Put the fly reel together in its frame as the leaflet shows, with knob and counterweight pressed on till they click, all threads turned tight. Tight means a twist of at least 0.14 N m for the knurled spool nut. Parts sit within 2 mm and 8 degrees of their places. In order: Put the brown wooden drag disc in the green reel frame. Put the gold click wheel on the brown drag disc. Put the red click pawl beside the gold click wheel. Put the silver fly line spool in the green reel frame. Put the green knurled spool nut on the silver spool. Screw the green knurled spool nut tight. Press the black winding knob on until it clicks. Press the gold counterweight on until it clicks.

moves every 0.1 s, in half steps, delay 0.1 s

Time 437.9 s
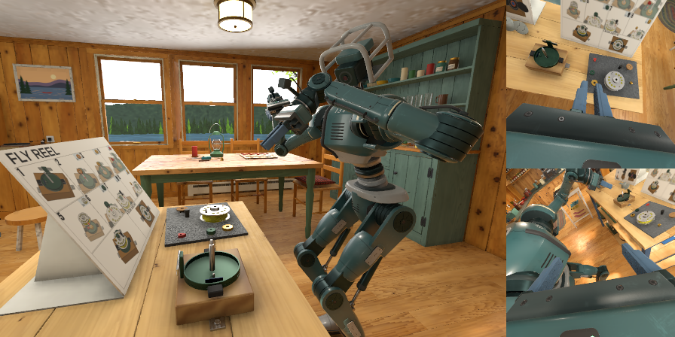C510 R538488531514543411403522496110e547533608 L509514407431570483476499597013e597504368

L500500500
R500510500e496514495 L500510500e498508501
R500528500e496532495 L500528500e498526501
R500544500e499544498 L500542500e500540500
R500550500e504548500 L500550500e502544499
R500550500e506548500 L500550500e502542499
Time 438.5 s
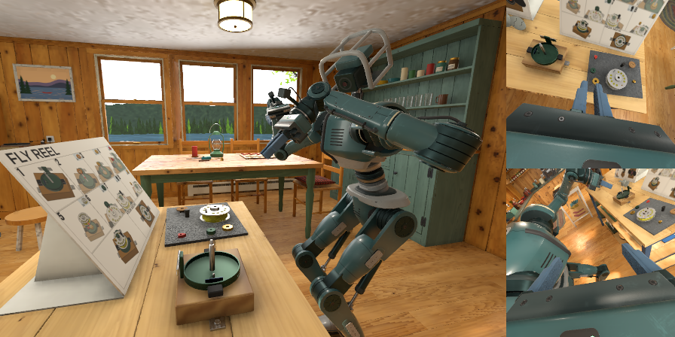C510 R538495531514543411403522496110e547539607 L509521407431571483476500597013e597509368

R500544500e504544499 L500544500e500540500
R500532500e496534500 L500532500e496536501
R500516500e492518501 L500516500e492526501
hold
hold
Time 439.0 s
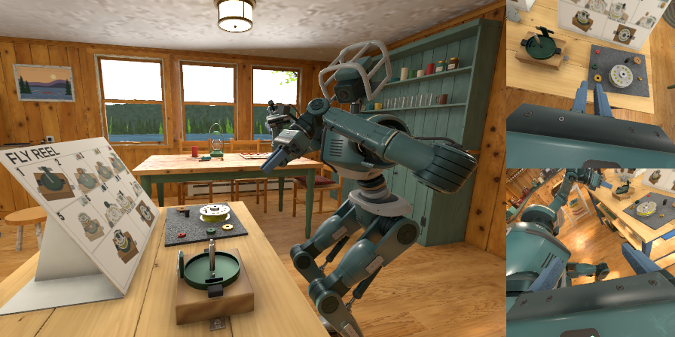C510 R538504531514543411403522496110e546549607 L509529407431570483476500597013e597520368

hold
hold
hold
B508502504
B522505512
L497504499499500498500 B537508520
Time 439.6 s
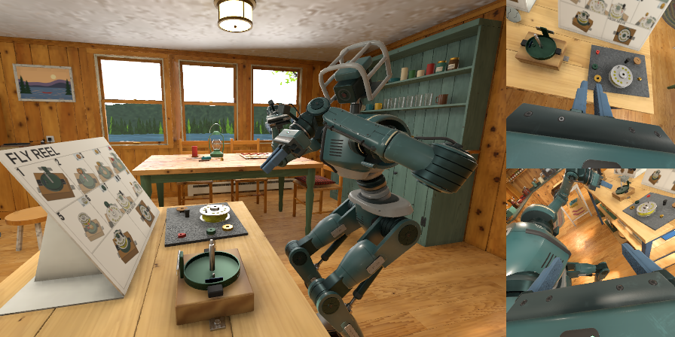C510 R537504531514543411403522495110e545549607 L508529407431570483476500597013e596520368

B547511525
B550512527
B547511525
B538508520
B523505513
